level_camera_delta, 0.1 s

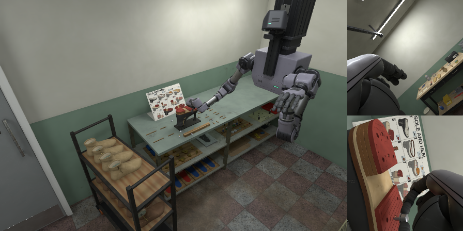R 136 1022 1748, 28 77 58, -75 -20 63, 3, tips 15 32 108, 22 56 110, 5 45 64, -12 42 57, -28 39 53. L 448 499 776, -40 75 -52, 63 64 44, 96, tips 15 12 123, 26 -105 124, 5 -106 125, -16 -106 122, -40 -102 103. Base. Camera 1232, -2 54 84, 100 3 0

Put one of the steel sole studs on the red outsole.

R500502500500500500497t501505498i500496498m500500500r500500500l500499501 L500500500 B500500500
